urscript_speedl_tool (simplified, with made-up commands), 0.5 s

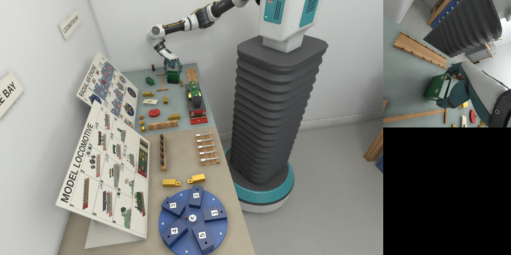R -164 630 1199, -7 97 -24, 96 0 -27, 69, tips 15 5 125, 24 88 126, 7 88 125, -10 40 59, -21 40 54. Base. Camera 1553, -5 67 74, 100 8 0

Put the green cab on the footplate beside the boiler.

speedl(in_tool([-0.021, -0.002, -0.078, 0.01, 0.01, 0.03]), a=5)
rq_move(111)
set_thumb([0.000, 0.000, 0.000])
set_index([0.000, 0.000, 0.000])
set_middle([0.000, 0.000, 0.000])
set_ring([0.000, 0.002, -0.002])
set_little([-0.001, 0.002, -0.002])
set_base([0.000, 0.000, 0.000])
